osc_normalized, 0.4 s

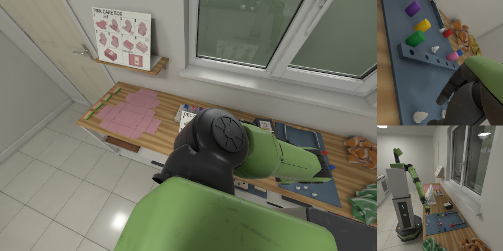R -439 -387 808, -34 16 -93, -71 -69 14, 14, tips 15 26 124, 15 67 125, 6 43 74, -10 40 66. Base. Head -72 56. Camera 72 -68 1603, 17 -53 -83, -95 -31 0

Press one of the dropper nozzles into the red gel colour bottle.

[-0.004, 0.001, -0.136, 0.050, -0.201, 0.024, 0.70, 0.000, 0.000, 0.000, 0.000, 0.000, 0.000, 0.000, 0.000, 0.000, 0.000, 0.000, 0.000, 0.000, 0.000, 0.000, 0.000, 0.000]
